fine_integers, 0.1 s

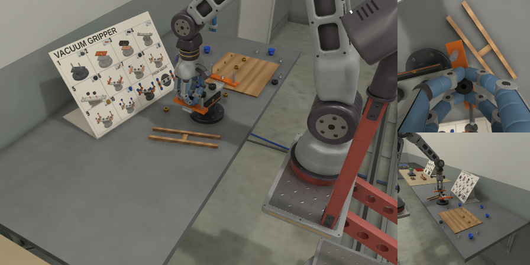R 722 22 121, 0 -1 -100, 35 94 -1, 0, tips 19 -4 146, 18 7 146, -18 6 145, -18 -5 146. Base. Camera 270 809 750, 36 -67 -65, -88 -47 0
72155,2178,12068,5645,30897,-92,0,1946,-364,14562,1842,686,14571,-1842,585,14546,-1842,-462,14568,0,0,0

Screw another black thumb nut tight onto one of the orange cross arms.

72242,2226,12071,13571,28277,-4,0,1888,1024,13783,1842,-1416,13441,-1842,-1430,13457,-1842,1627,13379,0,-19,-1
